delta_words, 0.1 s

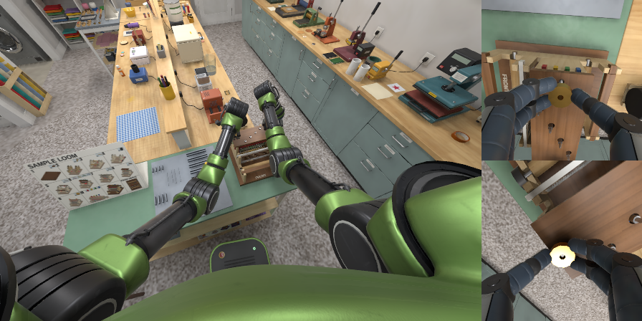R 170 676 621, -2 100 0, -99 -2 16, 16, tips 0 -18 145, 12 15 145, -12 15 145. L -36 648 556, 1 100 1, -31 0 95, 17, tips 0 18 145, 12 -14 146, -12 -18 147. Base. Camera 899, 0 85 52, 100 0 0

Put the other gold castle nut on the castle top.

R right 1 down 1 near 1 tipaway 0 close 15t500513496i500486494m500487495 L right 1 down 7 tipnear 2 close 15t500484493i500512495m500514495 B500500500
